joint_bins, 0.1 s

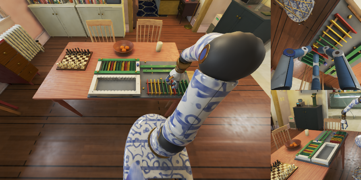R joints 19 14 1 118 -1 48 -22, 424 -116 209, 0 0 -100, 100 9 0, 18, tips 0 -22 145, 12 7 145, -13 7 145. Torso joints 522. Base. Head 0 57. Camera 9 151 783, 54 0 -84, 0 -100 0

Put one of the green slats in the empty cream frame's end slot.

126 131 126 127 129 126 142 20 128 131 126 121 124 126 135 125 125 128 128 128 128 128 128
